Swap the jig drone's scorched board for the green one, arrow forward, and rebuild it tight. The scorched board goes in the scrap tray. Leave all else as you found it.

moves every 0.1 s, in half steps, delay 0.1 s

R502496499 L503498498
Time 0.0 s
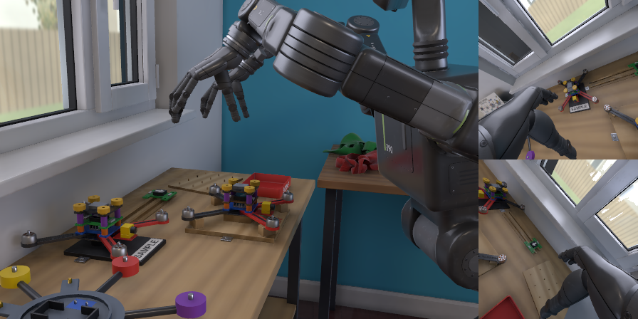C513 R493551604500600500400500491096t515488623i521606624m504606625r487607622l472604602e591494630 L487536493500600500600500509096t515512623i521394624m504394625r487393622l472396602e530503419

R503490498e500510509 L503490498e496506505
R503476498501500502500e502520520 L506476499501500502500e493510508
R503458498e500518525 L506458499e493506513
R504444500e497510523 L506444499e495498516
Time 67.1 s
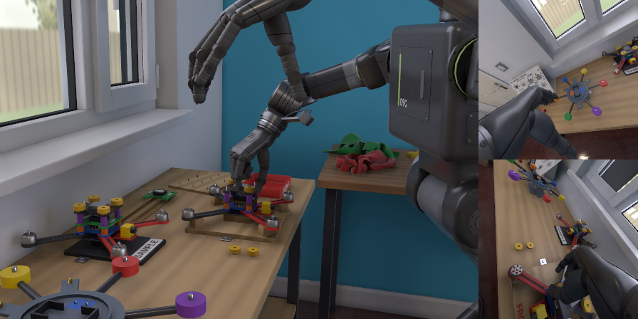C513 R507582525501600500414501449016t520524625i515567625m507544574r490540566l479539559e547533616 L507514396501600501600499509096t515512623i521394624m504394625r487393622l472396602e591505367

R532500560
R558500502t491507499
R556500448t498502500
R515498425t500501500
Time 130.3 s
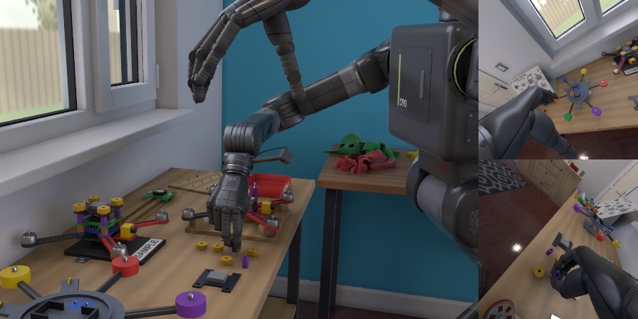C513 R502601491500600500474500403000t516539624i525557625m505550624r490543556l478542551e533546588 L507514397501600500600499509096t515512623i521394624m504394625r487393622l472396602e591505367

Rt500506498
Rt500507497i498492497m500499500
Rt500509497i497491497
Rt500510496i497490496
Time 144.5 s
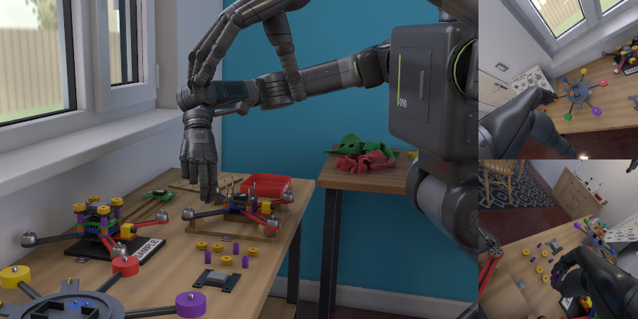C513 R485580497501600500506500400003t515538624i524557626m506555625r490542556l478542551e525533583 L507514396501600500600499509096t515512623i521394624m504394625r487393622l472396602e591505367

R475558411498542501500
R483570438499538503500
R490574462499532503500
R497568486499522503500
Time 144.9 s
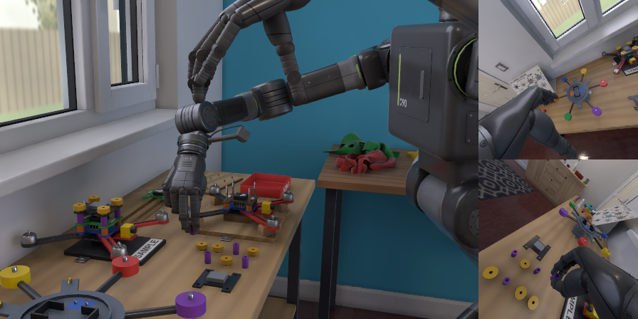C513 R481593483501600500481500402003t515538624i524557626m506555625r490542556l478542551e524538572 L507514396501600500600499509096t515512623i521394624m504394625r487393622l472396602e591505367

R499556498501512502500
R501538502
R501522502500502500500
R501510502
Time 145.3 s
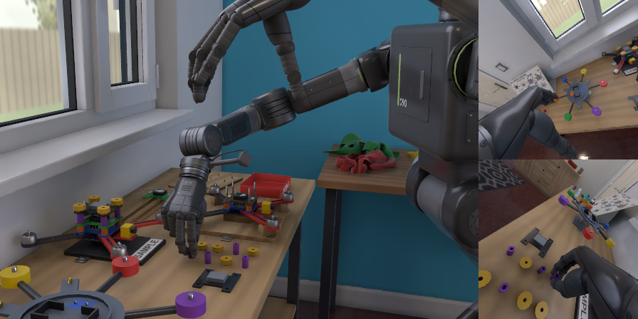C513 R481602482500600501475501403003t515538624i524557626m506555625r490542556l478542551e526543570 L507514397501600500600499509096t515512623i521394624m504394625r487393622l472396602e591505367

R501504502
hold
hold
hold
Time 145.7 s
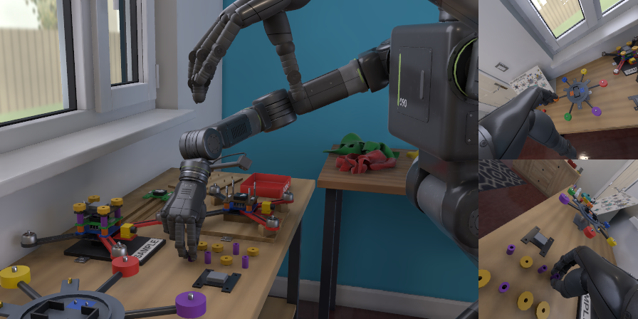C513 R480603482500600500475500403003t515538624i524557626m506555625r490542556l478542551e526543570 L507514397501600500600499509096t515512623i521394624m504394625r487393622l472396602e591505367

Rt501506498i499496499m500498499
Rt499500500i500499500m500499500
Rt500499500i500501500m500501500
Rt500499500i500502500m500502500
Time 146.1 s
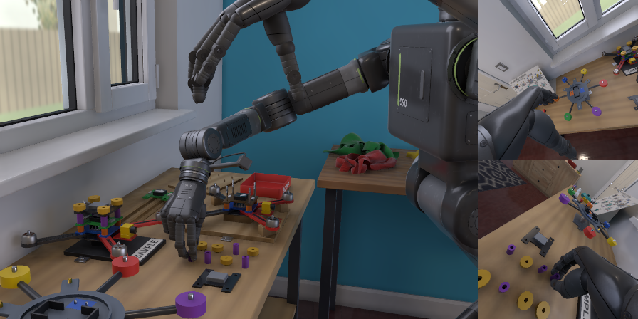C513 R480603482500600500475500403006t514536625i524557626m506556625r490542556l478542551e526543570 L507514396501600500600499509096t515512623i521394624m504394625r487393622l472396602e591505367

Rt501499500i500503500m500503500
Rt501498500i500503500m500503500
Rt501492500i500508500m500508500r500499504l501498502
Rt500487500i500512500m500513500l500499503
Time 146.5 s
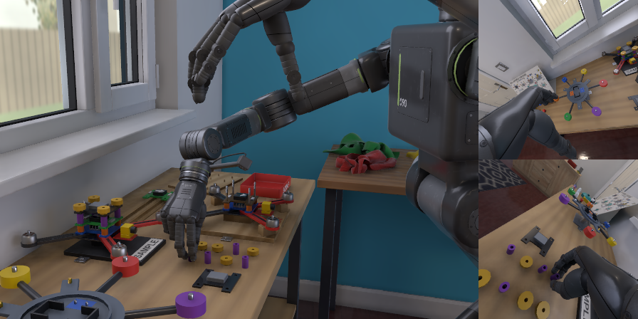C513 R480603482500600500475500403014t515533625i524562626m506560625r490541557l478541552e526543570 L507514396501600500600499509096t515512623i521394624m504394625r487393622l472396602e591505367

Rt500487500i500512500m500513500r501498504l500498506
Rr500499505
Rl500500503
Rr500501503l501500502
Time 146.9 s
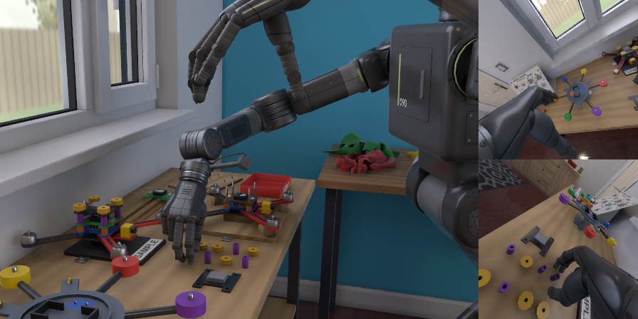C513 R480603482500600500475500403038t515520625i524574626m506573625r490540563l478539558e526543570 L507514397501600500600499509096t515512623i521394624m504394625r487393622l472396602e591505367

Rr500500502
Rr500500502
R501488502l500500501
R501470502498500501500e492482507
R504444507
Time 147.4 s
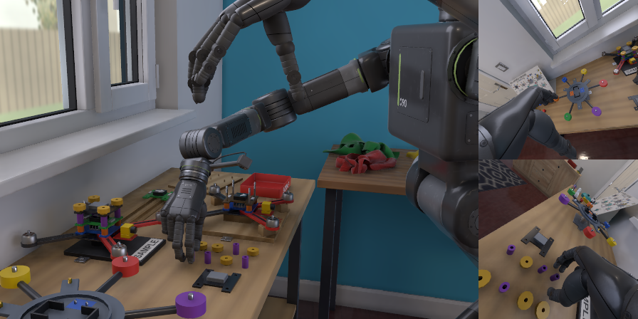C513 R480602482500600500475500403039t515520625i524574626m506573625r490540566l479539559e526543570 L507514397501600500600499509096t515512623i521394624m504394625r487393622l472396602e591505367

R506418515
R515408535
R528412562
R541432589
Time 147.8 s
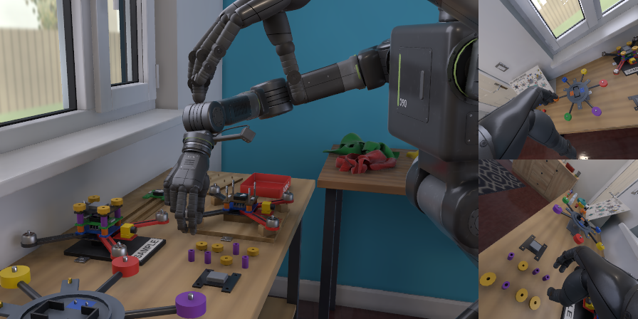C513 R482586486500600500475500403039t515520625i524574626m506573625r490540566l478539560e524536576 L507514396501600501600499509096t515512623i521394624m504394625r487393622l472396602e591505367

R549452610e537472610
R553466622e549472615
R555472625
R556478623
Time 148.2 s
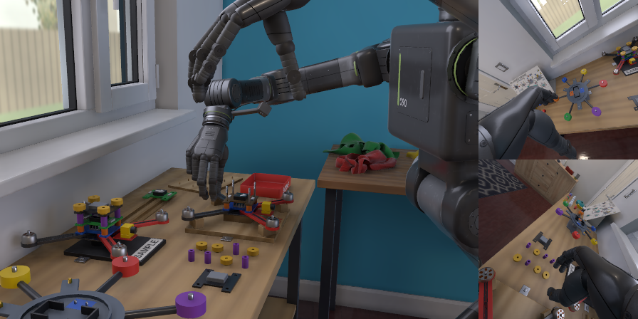C513 R492577508499600499475499403039t515520625i524574626m506573625r490540566l478539560e531530598 L507514397501600500600499509096t515512623i521394624m504394625r487393622l472396602e591505367

R554484616
R548494606
R542502591
R529518568
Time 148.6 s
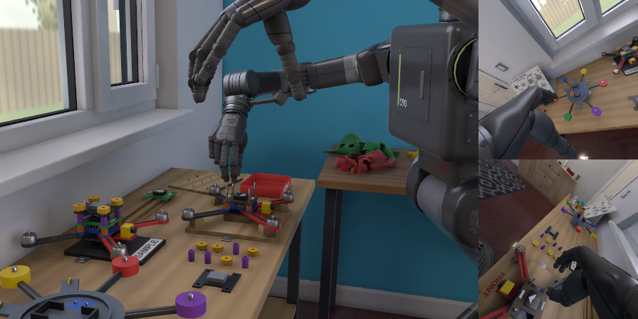C513 R503575532499600499475499403039t515520625i524574626m506573625r490540566l478539560e549526620 L507514397501600500600499509096t515512623i521394624m504394625r487393622l472396602e591505367

R517536543
R509550520
R504556507
R501546502
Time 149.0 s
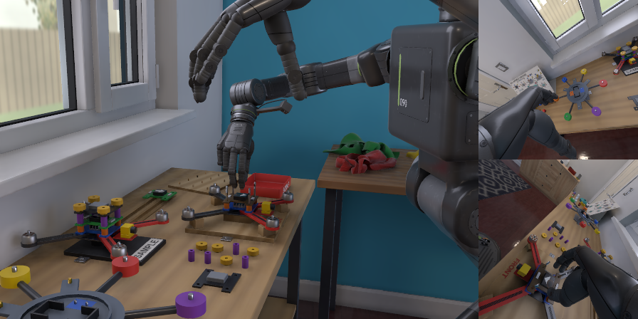C513 R505583538500600500475500403039t515520625i524574626m506573625r490540566l478539560e554528624 L507514397501600500600499509096t515512623i521394624m504394625r487393622l472396602e591505367

R500534500
R500518500
R501508502
R501502502
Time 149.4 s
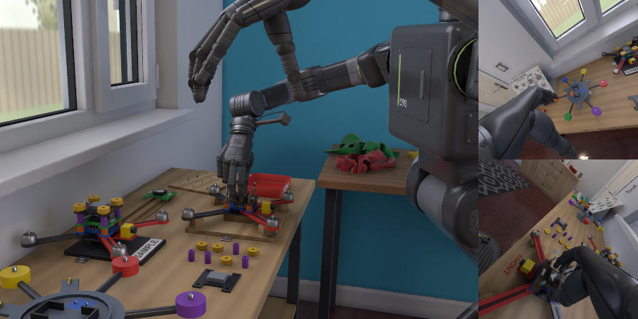C513 R505588537500600500475500403039t515520625i524574626m506573625r490540566l478539560e554530623 L507514397501600500600499509096t515512623i521394624m504394625r487393622l472396602e591505367

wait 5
R502498499
hold
hold
hold
Rt500506500i500493500m500495500
hold
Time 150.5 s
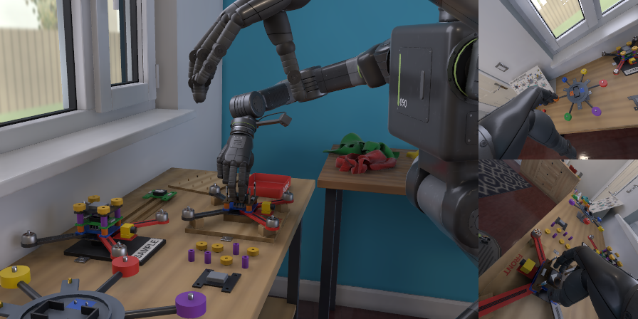C513 R505588537500600500475500403036t515521625i524573626m506572625r490540566l478539560e554530623 L507514397501600500600499509096t515512623i521394624m504394625r487393622l472396602e591505367

Rt500506500i500493500m500495500
Rt500505500i500493500m500495500
Rt500500499i500498499m501495500
Rt500504499i499496499m500499500
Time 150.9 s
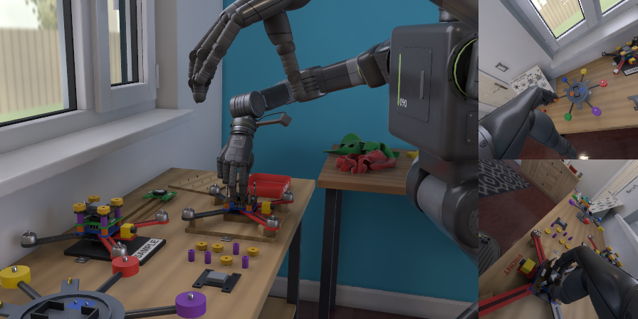C513 R505588537500600500475500403027t515525625i524567626m506567626r490540566l478539560e554530623 L507514397501600500600499509096t515512623i521394624m504394625r487393622l472396602e591505367

Rt501512497i499493498m500497498r500500498l501500498
Rt501518496i499490498m500494497r500500497
Rt502519495i499490497m500493497r500500497l501500497
Ri498489497m500492497r500500497
Rr500500497l501500498
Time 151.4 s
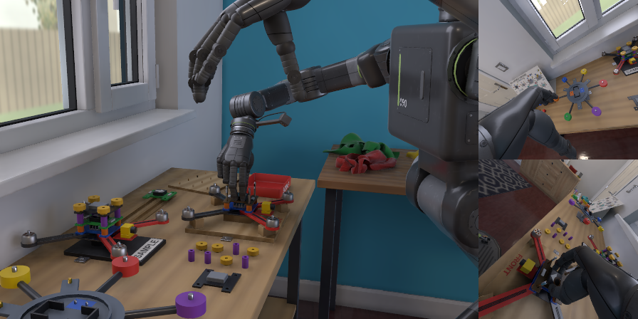C513 R505588537500600500475500403025t515526624i524566626m507567625r490540563l479539557e554530623 L507514397501600500600499509096t515512623i521394624m504394625r487393622l472396602e591505367

Rr500500497l500500498
Rr500500497l500500498
hold
Rr500501497l500501498
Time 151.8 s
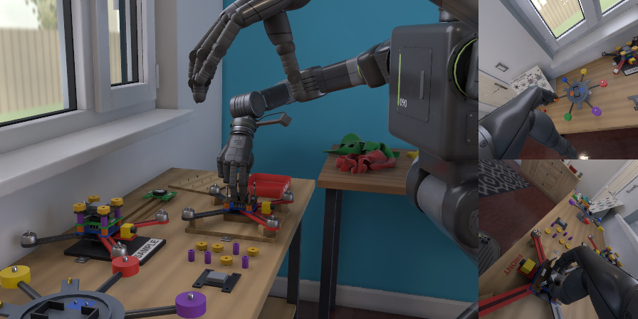C513 R505588537500600500475500403025t515526624i524566626m507567625r490540559l479539554e554530623 L507514397501600500600499509096t515512623i521394624m504394625r487393622l472396602e591505367

hold
R500486500
R500472500r500501499l500501498e497482502
R501452502
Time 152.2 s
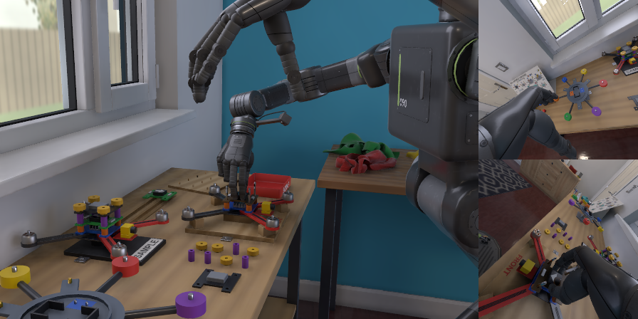C513 R505587537500600500475500403025t515526624i524566626m507567625r490541557l478540552e554530623 L507514397501600500600499509096t515512623i521394624m504394625r487393622l472396602e591505367

R501440502
R503442510500508500500r499501499
R506452522500516500500
R512470550500532500500
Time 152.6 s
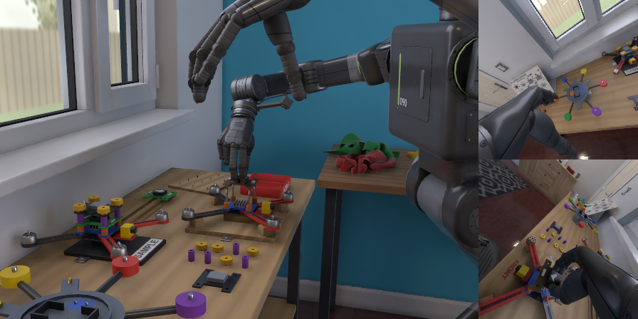C513 R505576539500600500470500405025t515526624i524566626m507567625r490542556l478541551e556524625 L507514397501600500600499509096t515512623i521394624m504394625r487393622l472396602e591505367

R521486578500546500500
R529500603500560500500
R533508619500568500500
R534514625500574500500
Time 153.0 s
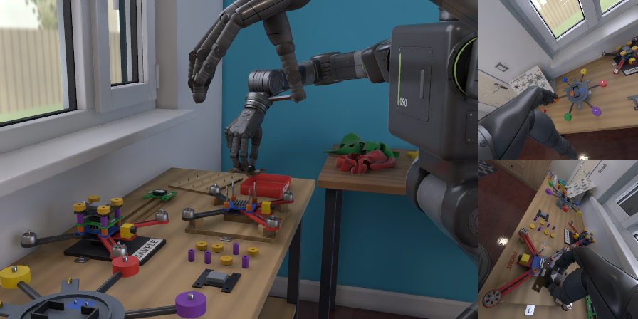C513 R509575554500600500442500419025t515526624i524566626m507567625r490542556l478541551e568519633 L507514397501600500600499509096t515512623i521394624m504394625r487393622l472396602e591505367

R534518625500574500500
R534518625502574499500
R531518623502572499500
R529520619499572498500e579458501
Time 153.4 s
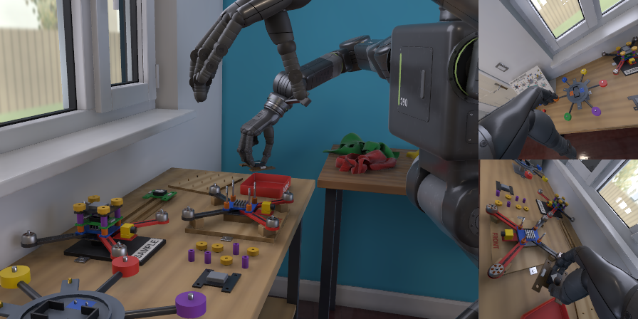C513 R517579583500600501407500463025t515526624i524566626m507567625r490542556l478541551e596505640 L508514397500600500600500509096t515512623i521394624m504394625r487393622l472396602e591505367

R527520613500568500500e568468498
R525528596500562500500e546484497
R520538576500552500500
R512544550500542500500
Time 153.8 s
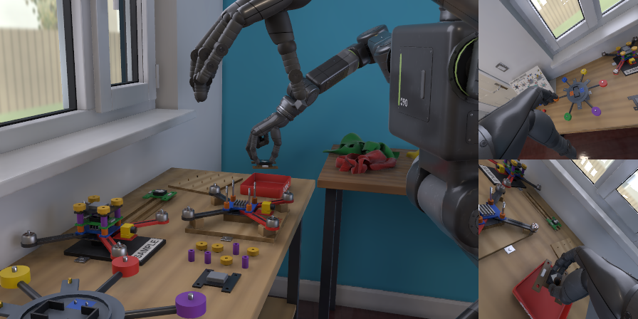C513 R522583601500600500400500501025t515526624i524566626m507567625r490542556l478541551e605501639 L508514397500600500600500509096t515512623i521394624m504394625r487393622l472396602e591505367

R505542529502534499500
R501536513502524499500
R498524505500514500500
R498512501500508500500
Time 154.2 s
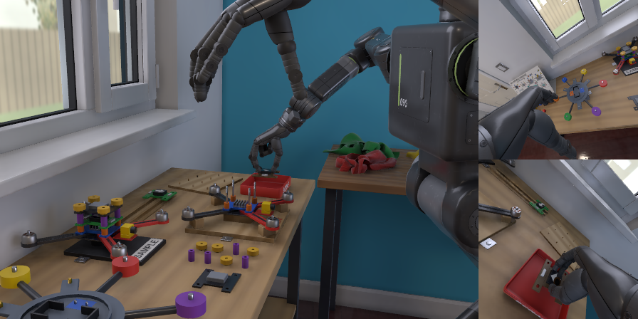C513 R523592606500600500403500522025t515526624i524566626m507567625r490542556l478541551e603503639 L507514397500600500600500509096t515512623i521394624m504394625r487393622l472396602e591505367

R500506500
hold
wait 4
R497500499
hold
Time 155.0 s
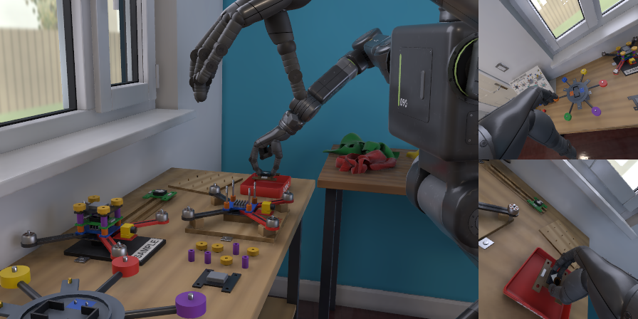C513 R523593607500600500403500524025t515526624i524566626m507567625r490542556l478541551e602504640 L507514397500600500600500509096t515512623i521394624m504394625r487393622l472396602e591505367

hold
R499498498
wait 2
R502504499
R503510498
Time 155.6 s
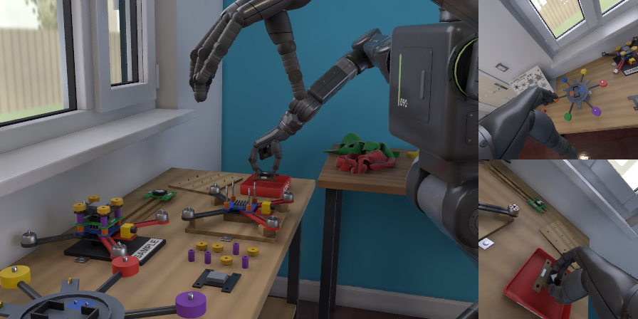C513 R523593606500600500403500524025t515526624i524566626m507567625r490542556l478541551e602504640 L507514397500600500600500509096t515512623i521394624m504394625r487393622l472396602e591505367

R505520497
R503526498
R503530498
R502530499
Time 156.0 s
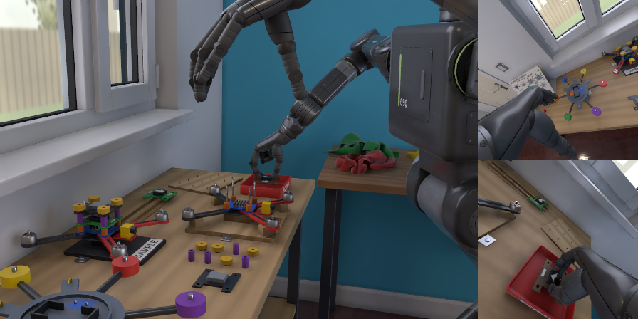C513 R524597606500600500403500524025t515526624i524566626m507567625r490542556l478541551e600505640 L508514397500600500600500509096t515512623i521394624m504394625r487393622l472396602e591505367

R500524500
R498516501
R498506501
hold
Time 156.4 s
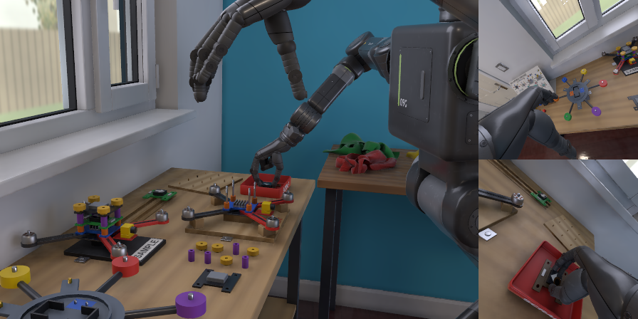C513 R524602606500600500403500524025t515526624i524566626m507567625r490542556l478541551e598507640 L507514397500600500600500509096t515512623i521394624m504394625r487393622l472396602e591505367

hold
Rt501509498i500495499m499496499
R499500498500498500500t499500500i500499500m500499500
Rt500499500i500501500m500501500
R500496500500502500500t500499500i499502500m500502500
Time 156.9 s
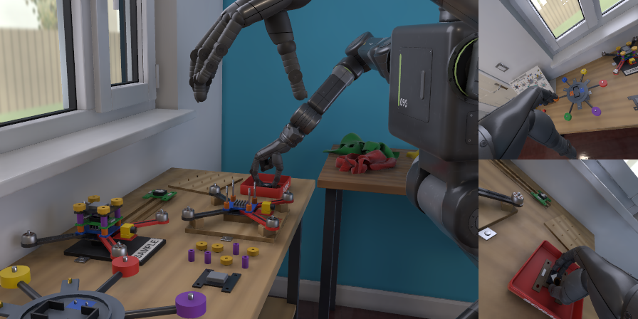C513 R524602606500600500403500523027t515525625i524567626m507567625r490542556l478541551e598507640 L507514397500600500600500509096t515512623i521394624m504394625r487393622l472396602e591505367

R500482500t500499500i500503500m500503500
R500466500t500498500i500503500m500503500
R500460500t500494500i500507500m500506500r500500503l500500502
R500466500t500495500r500499503l500499503
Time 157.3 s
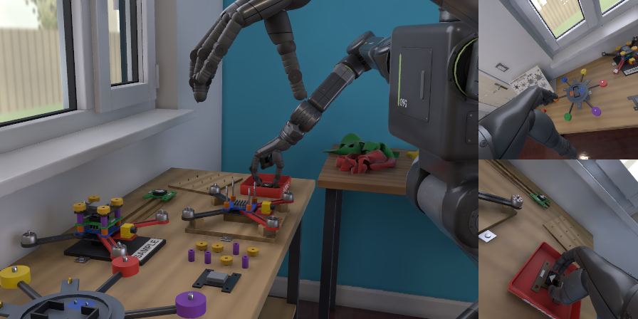C513 R524598606500600500403500525033t515523625i524570626m507571625r490542556l478541551e600505640 L507514397500600500600500509096t515512623i521394624m504394625r487393622l472396602e591505367

Ri500504499r500498507l501498506
Ri500501499r500499505
R499498498r500500504l500500503
Rr500500502l500500502
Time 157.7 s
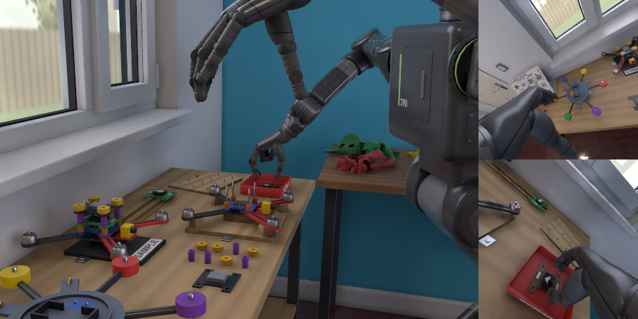C513 R524594606500600500403500525041t515519625i524575625m507575625r490540563l478539557e602504640 L508514397500600500600500509096t515512623i521394624m504394625r487393622l472396602e591505367

Rr500500502
Ri500501501m500499500
Rt500493501i498509502m499490495
Rt500482501i495519501m498477480
R498500501t500474499i494525498m499472461r500500501l501500501
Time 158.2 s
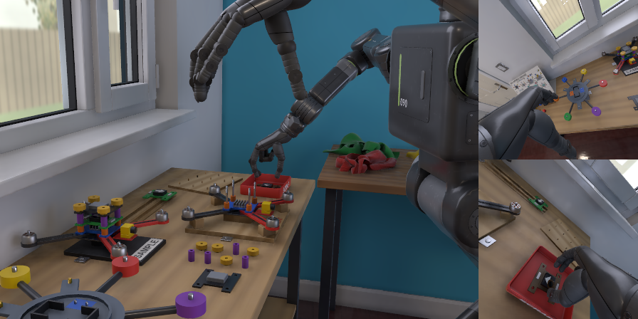C513 R524594606500600500403500525045t515514625i523582627m506568622r490540565l478539559e602504640 L507514397500600500600500509096t515512623i521394624m504394625r487393622l472396602e591505367

Rt501477497i494520496m501482458
Rm501494474
Ri498504499m501499490
Rm500499497
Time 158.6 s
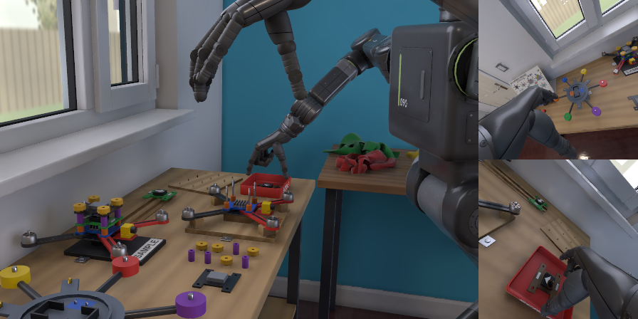C513 R524594606500600500403500525071t515489623i516605624m506544577r490540566l479539559e602504640 L507514397500600500600500509096t515512623i521394624m504394625r487393622l472396602e591505367

hold
hold
R485492494t500509501i500497501m500500499
R468484488t500515502i500491502
